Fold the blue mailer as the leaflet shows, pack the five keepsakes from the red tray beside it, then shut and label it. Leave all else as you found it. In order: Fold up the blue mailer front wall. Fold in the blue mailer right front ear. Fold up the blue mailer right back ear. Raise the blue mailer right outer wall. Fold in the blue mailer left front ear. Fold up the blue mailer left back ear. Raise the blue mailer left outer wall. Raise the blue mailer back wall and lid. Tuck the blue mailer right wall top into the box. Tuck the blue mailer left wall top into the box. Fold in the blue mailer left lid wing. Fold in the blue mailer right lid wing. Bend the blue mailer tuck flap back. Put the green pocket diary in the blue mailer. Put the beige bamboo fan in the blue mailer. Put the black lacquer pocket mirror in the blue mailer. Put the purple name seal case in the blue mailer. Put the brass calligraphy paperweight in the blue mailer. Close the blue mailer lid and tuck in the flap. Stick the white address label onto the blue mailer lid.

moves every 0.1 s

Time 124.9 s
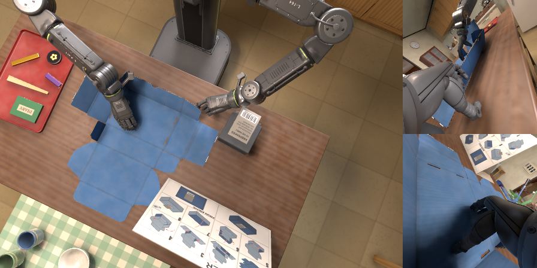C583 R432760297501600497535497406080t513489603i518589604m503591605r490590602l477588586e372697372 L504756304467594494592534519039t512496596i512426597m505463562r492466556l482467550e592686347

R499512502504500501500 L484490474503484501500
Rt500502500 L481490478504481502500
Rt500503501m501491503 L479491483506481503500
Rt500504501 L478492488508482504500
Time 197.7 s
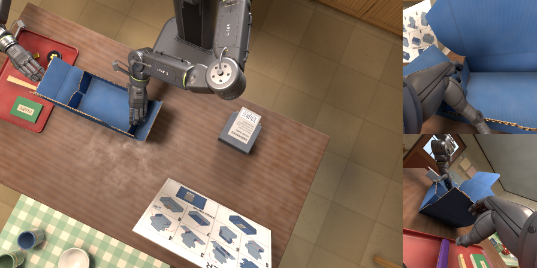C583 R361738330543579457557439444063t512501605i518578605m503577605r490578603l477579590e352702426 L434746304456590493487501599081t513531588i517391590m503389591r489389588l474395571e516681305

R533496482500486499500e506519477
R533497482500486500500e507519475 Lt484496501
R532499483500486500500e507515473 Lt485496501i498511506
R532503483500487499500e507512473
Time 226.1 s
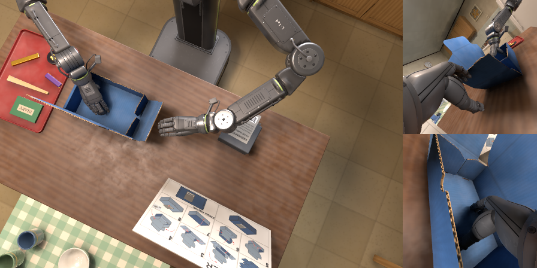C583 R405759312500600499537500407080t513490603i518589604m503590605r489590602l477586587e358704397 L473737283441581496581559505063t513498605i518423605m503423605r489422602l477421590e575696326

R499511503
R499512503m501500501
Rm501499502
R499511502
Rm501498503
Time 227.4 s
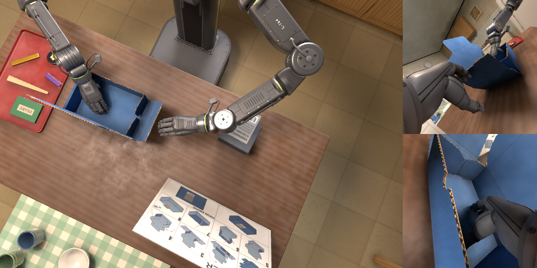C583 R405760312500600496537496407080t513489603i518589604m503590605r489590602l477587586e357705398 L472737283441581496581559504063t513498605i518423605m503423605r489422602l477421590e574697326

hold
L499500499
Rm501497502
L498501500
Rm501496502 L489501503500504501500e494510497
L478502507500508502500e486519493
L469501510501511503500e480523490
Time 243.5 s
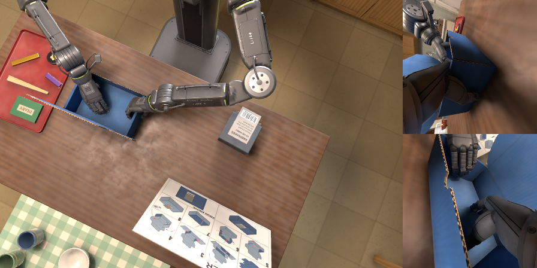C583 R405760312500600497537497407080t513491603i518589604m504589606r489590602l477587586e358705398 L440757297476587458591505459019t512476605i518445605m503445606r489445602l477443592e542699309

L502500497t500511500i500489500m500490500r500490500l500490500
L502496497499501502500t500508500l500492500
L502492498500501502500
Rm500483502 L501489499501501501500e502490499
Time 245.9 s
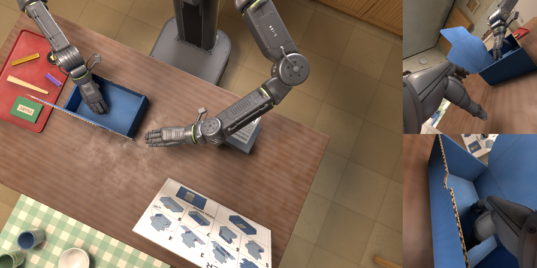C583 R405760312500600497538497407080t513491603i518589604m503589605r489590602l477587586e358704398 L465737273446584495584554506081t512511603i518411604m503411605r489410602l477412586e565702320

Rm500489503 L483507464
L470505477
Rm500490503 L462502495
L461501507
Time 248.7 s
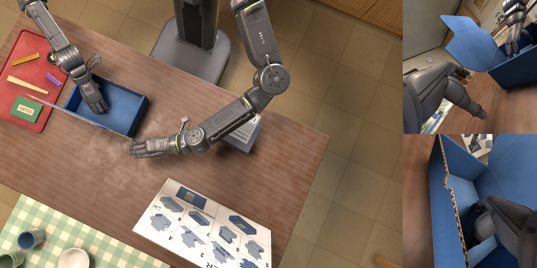C583 R405760312500600497538497407080t513491603i518589604m503589605r489590602l477587586e358704398 L451738266443582493581557510081t512511603i518411604m503411605r489410602l477412586e552706314

Rm499495502
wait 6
Rt503502501m499495503
hold
Rm499496503
Rt503502500
hold
hold
Rm499496502 L501501511500503500500e506497502
L503502522500506500500
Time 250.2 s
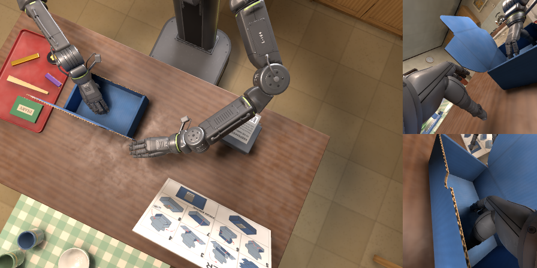C583 R404760313500600497538497407080t513492603i518589604m503590606r489590602l477587586e357704398 L451738267443582493581557510081t512511603i518411604m503411605r489410602l477412586e552706314

L504503530500510500500
L503503532500512500500
L497503532500514500500i501498499
L491503531500515500500i502498499
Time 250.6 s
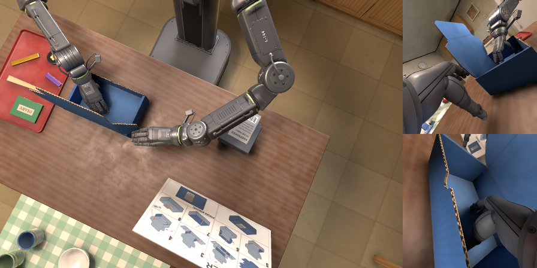C583 R405760312500600497538497407080t513491603i518589604m503589606r489590602l477587586e357704398 L452739277443582500582557500081t512511603i516412605m503411605r489410602l477412586e556707316

L484501529500514499500
L479499528500511498500i503496499
Rm499497501 L476495526499507494500i504495498e486487489
L474492524499503491500i504494498e485476486
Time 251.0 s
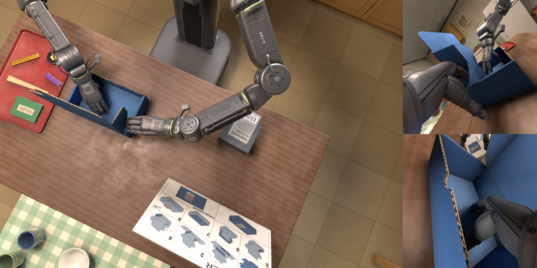C583 R405760312500600497538497407080t513491603i518589604m503589605r489590602l477587586e358704398 L446739287445583508582555489081t512511603i517413605m503411605r489410602l477412586e552707314

L471491519498501487500i503495498
L469491514498500485500i500498499m500499500r501498499
L468492504497500485500i499500500r501496498
L470494495498500487500r501495498
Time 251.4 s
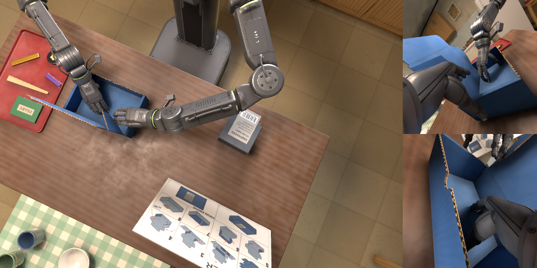C583 R405760312500600498538498407080t513491603i518589604m503590605r489590602l477587586e358704398 L437737292459591506590542487081t512511603i519413605m503411605r490411602l477413586e544696309

L475498489498500491500i499498499r500498499l499499499
Rt504502501 L481501488
L488502491r500501501l498498499
Rm499497503 L496501496r500501501
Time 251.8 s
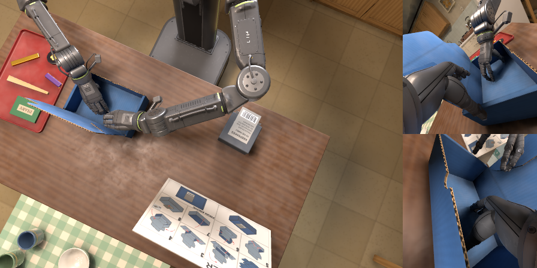C583 R405760312500600498538498407080t513491603i518589604m503590605r489590602l477587586e358704398 L430736289466594505593534486081t512511603i518414605m503411605r490409602l478415587e535693306

L511499507i500497499l497496498
L525496516e529492505
L539494514l497498499e539490508
Rm499497502 L548494506e544494512
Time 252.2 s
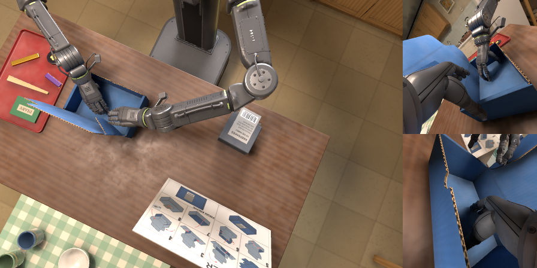C583 R404760313500600497538497407080t513492603i518589604m504590605r489590602l477587586e358704398 L437735292466594504593534486081t512511603i518412605m503411605r490410602l476411585e542691307

Rt503501500 L552495501501500497500e543494514
L551493503500500494500l500501500e542491516
L539488511500495492500l502501501e533479513
L523483519500489491500e525471511
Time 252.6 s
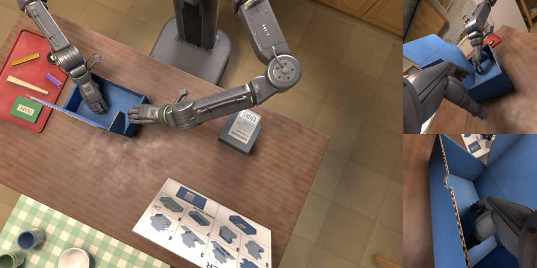C583 R404760312500600497538497407080t513492603i518589604m504590605r489590602l477587586e358704398 L453733294470595503595530488081t512511603i518412605m503411605r490410602l475412585e556687312

L506480522501484492500l501501501e512466506
Rt503502501 L495478521501481494500l500501500
L488477519501480496500
L487478517501481497500
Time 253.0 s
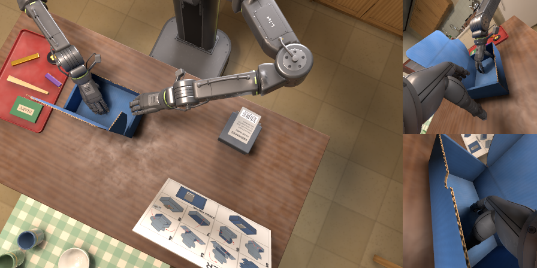C583 R404760312500600497538497407080t513492603i518589604m503590605r489590602l477587586e358704398 L454726300478598498597522508081t512511603i518412605m503411605r490410602l477414587e558676314

L490484511500486499500
L494492505
Rt503501500
hold
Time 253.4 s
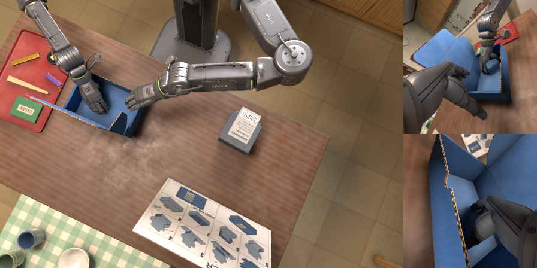C583 R404760312500600497538497407080t513492603i518589604m503590605r489590602l477587586e358704398 L452722303479598495596521520081t512511603i518412605m503411605r490410602l477415587e557673313

hold
hold
hold
hold
Rm499498501
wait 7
Rm499497503
hold
hold
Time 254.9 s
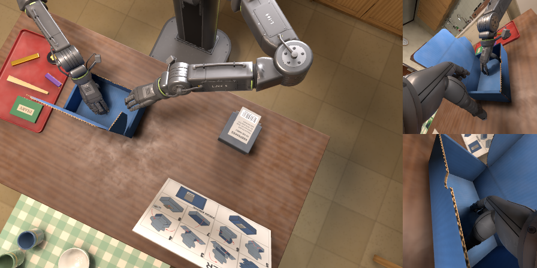C583 R404760313500600497538498407080t513492603i518589604m503590605r489590602l477587586e358704398 L452722303479598495596521519081t512511603i518412605m503411605r490410602l477415587e557673313

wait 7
Rm498498501
hold
hold
Rt503502500
hold
hold
Rm499497502
Rt504502501
hold
hold
hold
Rm499497503
hold
hold
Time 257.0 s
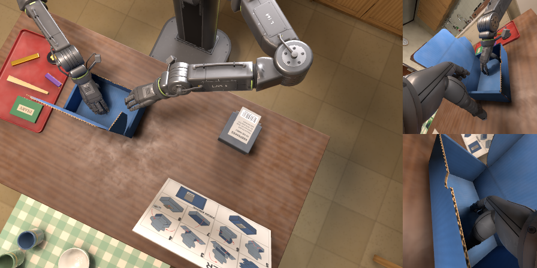C583 R404760313500600497538497407080t513492603i518589604m503590606r489590602l477587586e358704398 L452722303479598495596521519081t512511603i518412605m503411605r490410602l477415587e557673313

hold
Rm499497502
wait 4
Rm499497501
R499512502
R499506502
R499496502t503502500 L498501500501499499500
R500477502 L486501506502496495500
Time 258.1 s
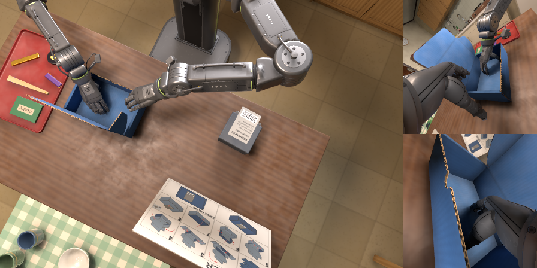C583 R404760313500600498538498407080t515493603i518589604m503591605r489590602l477587586e357704398 L452722303480598496596521520081t512511603i518412605m503411605r490410602l477415587e557673313

R500456501t500499500 L470501514503492490500e456486485
R500439502t498497501m500500499 L456503520504489487500e435480482
R498435503500500500500t497497501m501502499 L450508519504487486500
R489439508497498498500t498498500 L450519509503490489500
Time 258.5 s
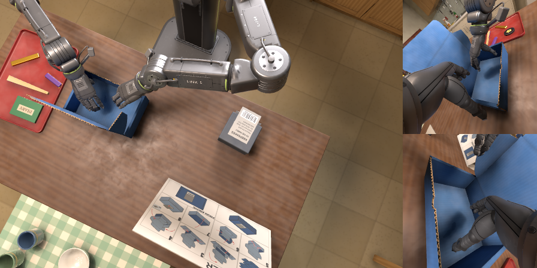C583 R404743313500600500537500407080t514491604i518589604m503588606r489590602l477587586e356697398 L440724308494600499595506531081t512511603i518412605m503411605r490410602l477415587e539667308

R479446514492496496500 L453529498502493493500
R466461521488493494500m500501500e486487548 L461539491
R458476526485491492500e487491560 L468545488
R452488529483490491500 L478550490499500500500
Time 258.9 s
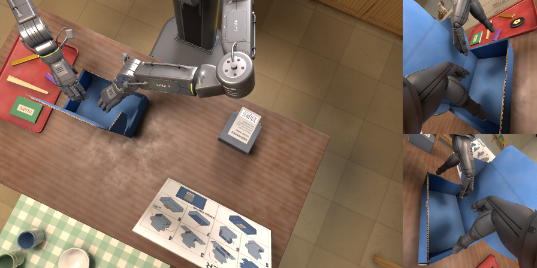C583 R395728318506599488543487411080t513490603i518589604m503589606r489590602l477587586e351692412 L425735306500600501593499537081t512511603i518412605m503411605r490410602l477415587e520672306

R448494527482490490500 L487552493
R443501520482492490500 L494552496e486531499
R440509512483493491500e501504525 L499551498e490531500
R437517504485495491500e503516511 L501542499e493526500
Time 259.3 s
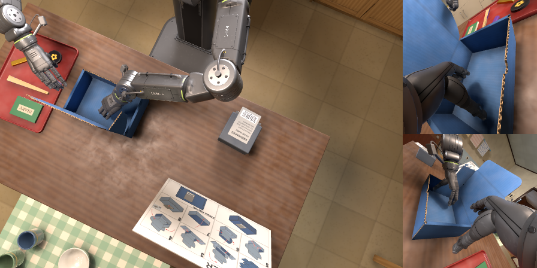C583 R377727325520593470550464421080t513490603i518589604m503590606r489590602l477587586e350692429 L421752304501600501593499537081t512511603i518412605m503411605r490410602l477415587e514682305

R437522499486496492500e503523496 L502531500e496520501
R439523495487496492500 L502519500
R442522490488496493500 L503513501
R452519478491497495500 L504511501
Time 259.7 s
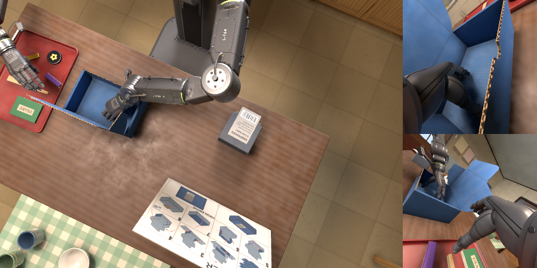C583 R356734323531585457549447431080t513490603i518589604m503590606r489590602l477587586e352700426 L422760304499600500593501537081t512511603i518412605m503410604r490410602l477415587e513687305

R465515466495498497500 L504513501m501500502
R486511460 Lt501500500
R505507461
R522504469 L503512501m501501503
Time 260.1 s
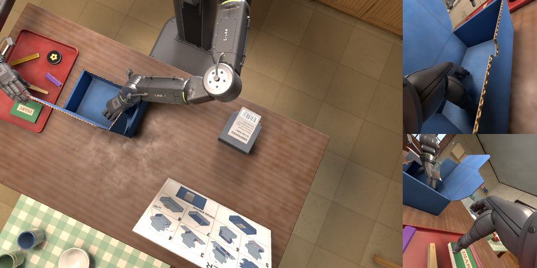C583 R348738312535582454549442435080t513490603i518589604m503590606r489590602l477587586e355707409 L422760304498600499593503537081t512511603i518411604m503410604r490410602l477415587e514688305

R531501477
R526500486
R515500493 L503513501
Lt501499501m501501503
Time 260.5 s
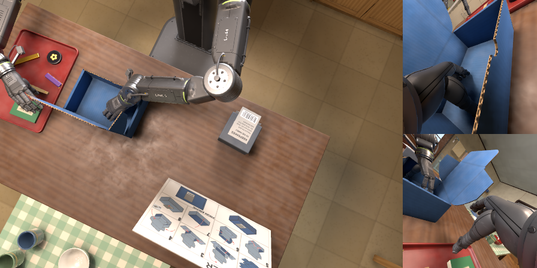C583 R356738306534582454549443434080t513490603i518589604m503590606r489590602l477587586e356708407 L422760304498600498593503537081t512511603i518412604m503410604r490410602l477415587e514689305

hold
Lm501502503
hold
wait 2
R499501498
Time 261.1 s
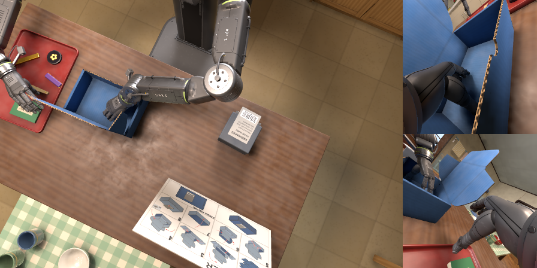C583 R356738306534582454549443434080t513490603i518589604m503590606r489590602l477587586e356708407 L422760304497600498593504537081t513510603i518412604m503410605r490410602l477414587e514689305

hold
hold
hold
R507501508500498500500
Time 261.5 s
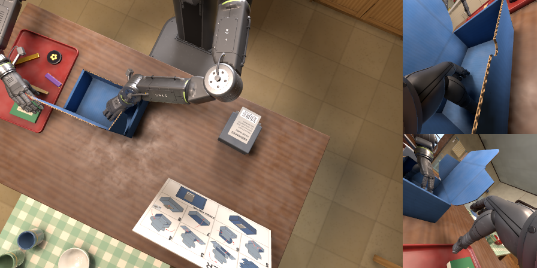C583 R356739306534582454549443434080t513490603i518589604m503590606r489590602l477587586e356708406 L422760304497600498593504537081t512511603i518412604m503410605r490410602l477414587e514689305

R514501516500495499500 Lt501499500
R519502523500492499500 Lt502499500m500502502
R522503524500489499500
R525503520500486500500i501502499 Lt501499501
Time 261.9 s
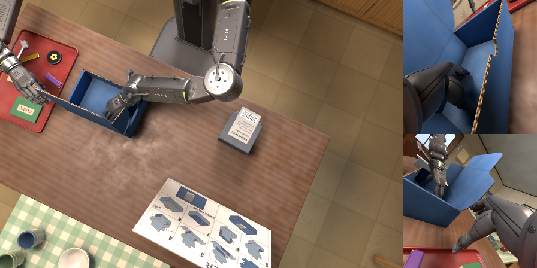C583 R362739313539582457555442439080t513490603i516587605m503590606r489590602l477587586e355708412 L422760304497600498593504537081t512511603i518412604m503410605r490410602l477414587e514689305

R529503515500484500500 L503513501t500499501
R532502509500486501500i502503499 Lt502499501m501502503
R535500504502490501500 Lt503498500
R535495501504494504500i504505498
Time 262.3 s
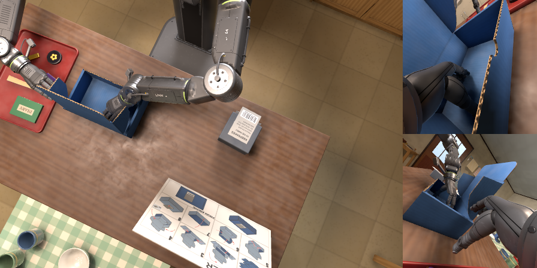C583 R373740317543583464563444447080t513490603i516587605m503590606r489590602l477587586e355709413 L422760304497600498593504537081t513511603i518412604m503410606r490410602l476413586e514689305

R535492498506496507500i504505498e496488499 Lm501502502
R533491492508498510500i504505498
R531491485509499512500i501503499
R525492478509500512500i499502500r501504498 Lm501503502
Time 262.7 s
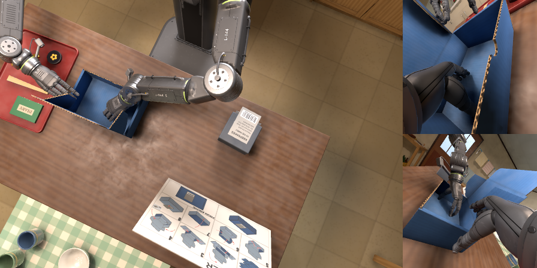C583 R384737314534590473570456444080t513490603i519589604m503589606r489587603l477586587e354705411 L422760304497600498593503537081t513511603i518412604m503409605r490410602l476413586e514689305

R518494474508500510500r501505498
R510498475506500507500r500503499l499502499 Lt502497501m501504502
R504501478r500501500l499503498 Lt502496501
R501502485r500499500l498503498
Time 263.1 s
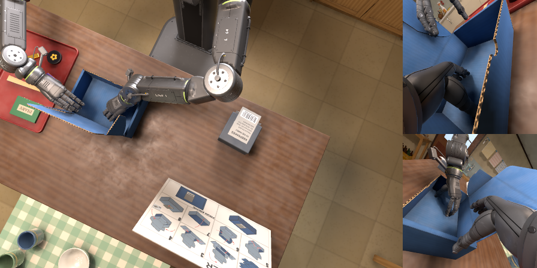C583 R387736307527594479573466441080t513490603i518589604m503590606r490591602l478586586e356703401 L422760304497600498593503537081t513511603i518412604m504409605r490410602l476413586e514689305

R499501494 Lt502495502
R498499512l497504498 Lt503494502m500505502
R494497529l496504498 Lt503493502
R483495538e488491539
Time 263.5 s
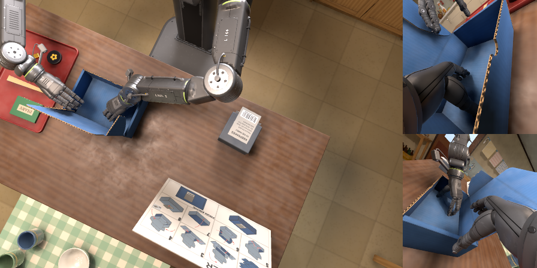C583 R386736311527594479574466441080t513490603i518589604m503590606r490590602l476589585e355702404 L422760304498600499593503536081t513510603i518412604m504409605r490410602l476413586e514688305

R471494540l497502499e489489539 Lt503492502
R465494539502500502500
R467493539504500504500 Lt503492502m500506503
R481488536505505505500l502498501
